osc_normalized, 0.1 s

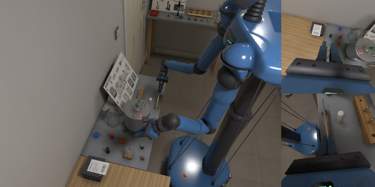R 421 -245 55, 2 70 -71, 100 0 3, 6. L 452 389 362, 71 1 -71, 2 -100 0, 15. Base. Camera 316 1017 1355, 14 -67 -73, -97 -23 2

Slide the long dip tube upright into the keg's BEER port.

[0.020, 0.052, 0.131, -0.018, -0.156, 0.040, 1.00, 0.000, 0.000, 0.000, 0.000, 0.000, 0.000, 0.69, 0.000, 0.000, 0.000]
